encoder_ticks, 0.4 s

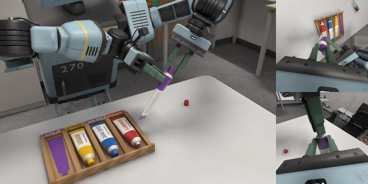R joints 141 1 -101 109 -143 73 -110, 514 148 178, 84 39 -37, 54 -69 49, 36. L joints -32 131 76 94 136 -73 11, 519 175 206, -1 -58 -81, -50 -70 51, 24. Torso joints 384. Base. Camera 1117 -204 553, -78 35 -51, 43 90 -5
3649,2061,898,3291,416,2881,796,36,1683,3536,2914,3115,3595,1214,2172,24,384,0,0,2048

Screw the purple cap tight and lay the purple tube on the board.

3650,2062,899,3292,417,2882,795,30,1757,3551,2809,3118,3653,1253,2699,24,384,0,0,2048
